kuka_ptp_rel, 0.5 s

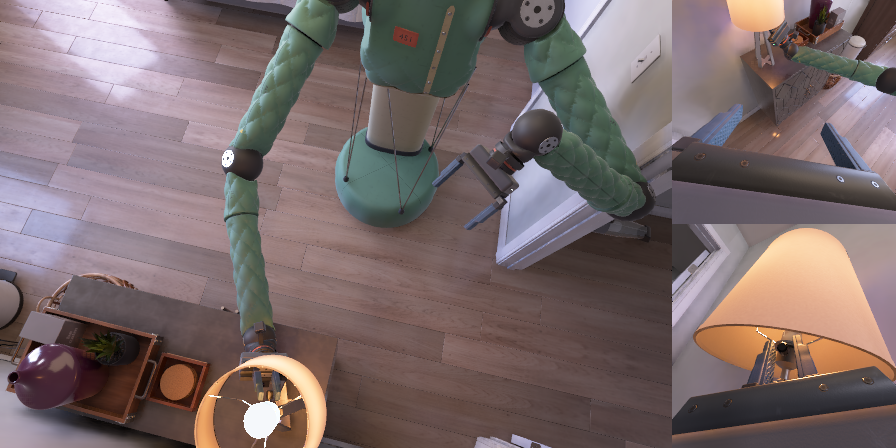R joints 55 23 -54 57 -137 -55 -15, 1079 -166 273, 50 38 78, 21 -92 32, 26. L joints 53 46 -29 140 -112 88 19, 614 136 407, 56 -51 -65, -75 -64 -15, 110. Torso joints 733. Camera 1004 -33 1249, -32 -8 -94, -23 97 0

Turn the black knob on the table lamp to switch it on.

R: PTP_REL {A1 0.25, A2 0.34, A3 0.04, A4 -0.33, A5 -2.88, A6 0.50, A7 0.86}
R: GRIP(0.0)
L: PTP_REL {A1 -0.03, A2 -0.01, A3 -0.03, A4 -0.02, A5 -0.05, A6 -0.02, A7 -0.02}
